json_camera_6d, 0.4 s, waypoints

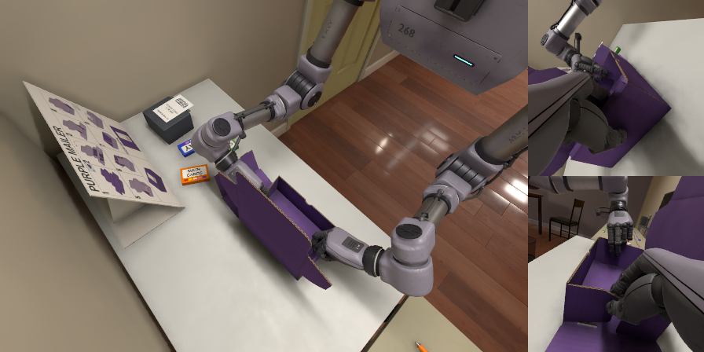R 1 55 777, 42 51 75, 51 56 -66, 0, tips 15 40 124, 21 53 125, 5 54 125, -12 43 56, -28 40 50. L 152 197 705, -44 50 75, 59 79 -17, 12, tips 14 -35 124, 22 -62 125, 5 -61 124, -11 -41 60, -27 -38 55. Base. Camera 746, 4 -52 -85
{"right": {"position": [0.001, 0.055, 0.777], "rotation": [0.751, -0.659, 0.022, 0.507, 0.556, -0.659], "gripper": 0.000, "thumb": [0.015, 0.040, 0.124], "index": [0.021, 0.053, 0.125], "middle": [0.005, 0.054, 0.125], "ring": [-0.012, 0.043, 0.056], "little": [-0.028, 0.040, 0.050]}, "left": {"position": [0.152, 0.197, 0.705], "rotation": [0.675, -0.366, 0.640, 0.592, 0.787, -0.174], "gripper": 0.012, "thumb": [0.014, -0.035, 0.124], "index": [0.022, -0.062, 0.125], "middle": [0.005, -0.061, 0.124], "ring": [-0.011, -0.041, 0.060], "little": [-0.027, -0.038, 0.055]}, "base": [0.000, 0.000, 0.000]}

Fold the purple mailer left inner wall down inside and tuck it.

{"right": {"position": [0.003, 0.055, 0.781], "rotation": [0.747, -0.665, 0.005, 0.503, 0.561, -0.658], "gripper": 0.000, "thumb": [0.015, 0.049, 0.121], "index": [0.021, 0.046, 0.123], "middle": [0.005, 0.048, 0.122], "ring": [-0.012, 0.043, 0.056], "little": [-0.027, 0.039, 0.051]}, "left": {"position": [0.152, 0.198, 0.707], "rotation": [0.672, -0.353, 0.651, 0.546, 0.830, -0.113], "gripper": 0.000, "thumb": [0.018, -0.064, 0.111], "index": [0.021, -0.049, 0.120], "middle": [0.005, -0.050, 0.119], "ring": [-0.012, -0.041, 0.060], "little": [-0.027, -0.038, 0.055]}, "base": [0.000, 0.000, 0.000]}
